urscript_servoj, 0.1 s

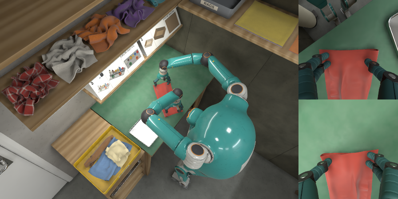R joints 81 50 -82 73 -90 72 -15, 553 -230 25, 1 1 -100, -57 -82 -1, 85, tips 0 -50 146, 12 54 147, -12 51 147. L joints 94 16 -91 94 -97 73 153, 341 -88 26, 1 1 -100, 58 82 1, 85, tips 0 49 146, 12 -54 146, -12 -51 147. Torso joints 478. Base. Camera 41 611 1422, 31 -41 -86, -78 -62 1
servoj([1.4219, 0.8704, -1.4330, 1.2705, -1.5770, 1.2612, -0.2690]) # right
rq_move(83) # right
set_thumb([0.000, -0.050, 0.146]) # right
set_index([0.012, 0.054, 0.147]) # right
set_middle([-0.012, 0.051, 0.147]) # right
servoj([1.6472, 0.2807, -1.5839, 1.6439, -1.7012, 1.2780, 2.6775]) # left
rq_move(83) # left
set_thumb([0.000, 0.049, 0.146]) # left
set_index([0.012, -0.054, 0.146]) # left
set_middle([-0.012, -0.051, 0.147]) # left
set_torso([0.478])
set_base([0.000, 0.000, 0.0000])

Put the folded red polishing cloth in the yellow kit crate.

servoj([1.4330, 0.8822, -1.4262, 1.2831, -1.5676, 1.2763, -0.2674]) # right
rq_move(86) # right
set_index([0.012, 0.050, 0.147]) # right
set_middle([-0.012, 0.050, 0.147]) # right
servoj([1.6618, 0.2891, -1.5693, 1.6567, -1.6841, 1.2928, 2.6794]) # left
rq_move(109) # left
set_thumb([0.000, 0.045, 0.146]) # left
set_index([0.012, -0.050, 0.147]) # left
set_middle([-0.012, -0.048, 0.147]) # left
set_base([0.000, 0.000, 0.0004])
